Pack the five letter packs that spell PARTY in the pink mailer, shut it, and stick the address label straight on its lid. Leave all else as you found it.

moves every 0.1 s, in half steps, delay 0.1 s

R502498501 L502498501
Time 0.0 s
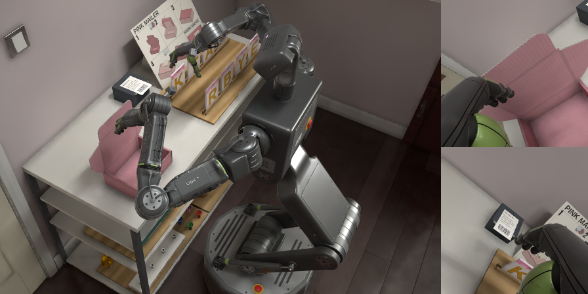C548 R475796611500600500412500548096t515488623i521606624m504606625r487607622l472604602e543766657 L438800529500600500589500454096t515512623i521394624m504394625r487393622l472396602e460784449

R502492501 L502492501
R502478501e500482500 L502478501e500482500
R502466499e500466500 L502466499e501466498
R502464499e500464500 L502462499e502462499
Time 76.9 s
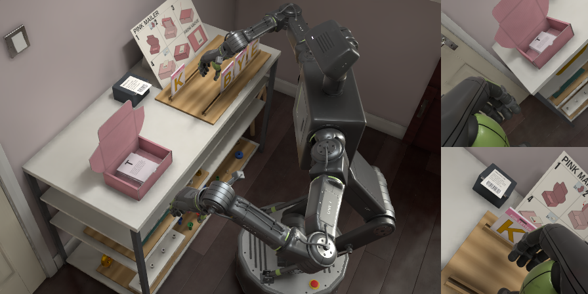C548 R501819635500600500413500549037t515521624i521573625m504573625r488573622l472576609e583771672 L489790443500600500576500435039t515480624i521426625m504426626r488425622l473423609e569775406

R561498596t500501500i500501500
R561498596i500500501m500499500e614476489
R559498595e602478481
R557500593i500499500e593480476
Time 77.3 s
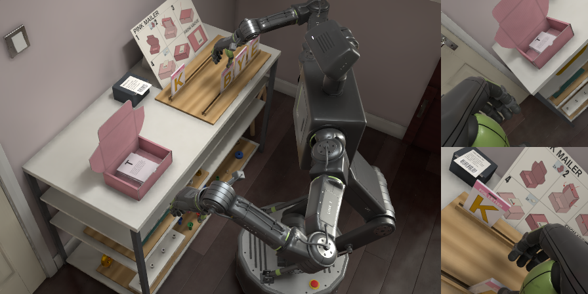C548 R514818656500600500413500549036t515521625i521573626m504573625r488573622l472576609e608765670 L489790443500600500576500435039t515480624i521426625m504426626r488425622l473423609e569775406

R557502593500500500500
R557506593
R557510593l500499500
R555520594500500500500
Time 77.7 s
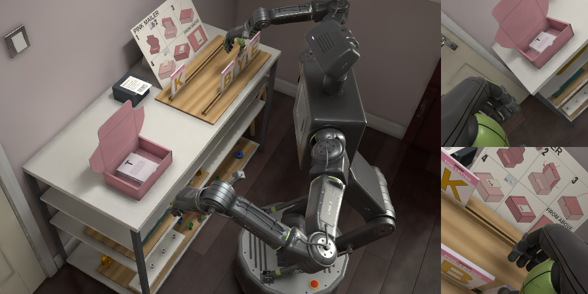C548 R526820677500600500413500549036t515521625i521572625m504572625r488573622l472576609e624761664 L489790443500600500576500435039t515480624i521426625m504426626r488425622l473423609e569775406

R549524586e534498483
R530516551
R511504518
R500498500500500500500
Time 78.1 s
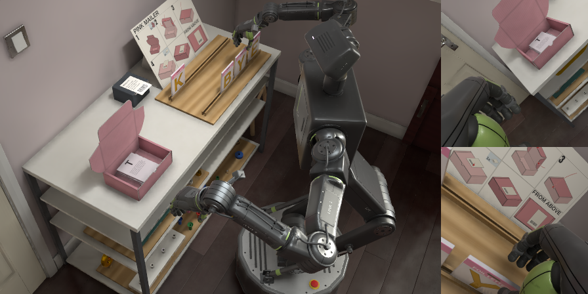C548 R534823689500600500412500548036t515521625i521572625m504572625r488573622l473575609e628760662 L489790444500600500576500435039t515480624i521426625m504426626r488425622l473423609e569775406

hold
hold
hold
R498500499
R497510497t500504500i500496500m500495500r500495500l500495500
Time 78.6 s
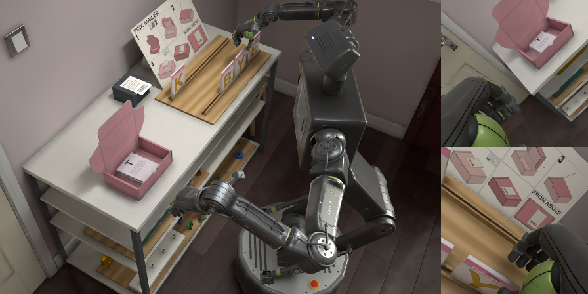C548 R533823689500600500413500549036t515521625i521572625m504572625r488573622l473575609e628760662 L489790444500600500576500435039t515480624i521426625m504426626r488425622l473423609e569775406

R494530494
R493544489t500505500i500496500m500495500r500495500l500495500
R493546489500502500500t500505500i500496500m500495500r500495500l500495500
R494536492t500505500i500496500m500495500r500495500l500495500
